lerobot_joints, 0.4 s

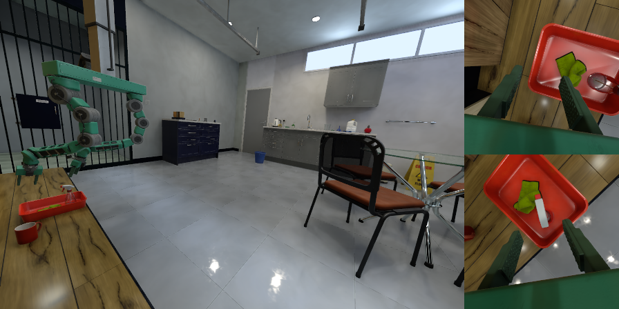R joints -65 -22 27 78 149 73 6, 223 161 381, 30 27 -91, 67 -74 0, 65. L joints 30 -45 31 91 24 -66 -30, 296 379 361, 36 10 -93, -23 -95 -19, 60. Torso joints 5. Base. Camera -1417 819 879, 35 -92 -19, -93 -37 7
{"right_j1.pos": -65.4, "right_j2.pos": -21.8, "right_j3.pos": 27.3, "right_j4.pos": 78.3, "right_j5.pos": 149.5, "right_j6.pos": 73.1, "right_j7.pos": 6.0, "right_grip.pos": 62, "left_j1.pos": 29.7, "left_j2.pos": -45.0, "left_j3.pos": 31.2, "left_j4.pos": 90.9, "left_j5.pos": 24.3, "left_j6.pos": -65.8, "left_j7.pos": -29.8, "left_grip.pos": 58, "t1.pos": 5.2, "forward.pos": 0.0, "left.pos": 0.0, "turn_left.pos": 0.0}

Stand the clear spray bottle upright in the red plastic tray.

{"right_j1.pos": -65.8, "right_j2.pos": -23.9, "right_j3.pos": 29.0, "right_j4.pos": 81.3, "right_j5.pos": 148.3, "right_j6.pos": 76.4, "right_j7.pos": 4.8, "right_grip.pos": 62, "left_j1.pos": 29.6, "left_j2.pos": -45.1, "left_j3.pos": 31.2, "left_j4.pos": 91.0, "left_j5.pos": 24.2, "left_j6.pos": -65.8, "left_j7.pos": -29.7, "left_grip.pos": 58, "t1.pos": 5.2, "forward.pos": -0.2, "left.pos": -0.1, "turn_left.pos": 0.0}
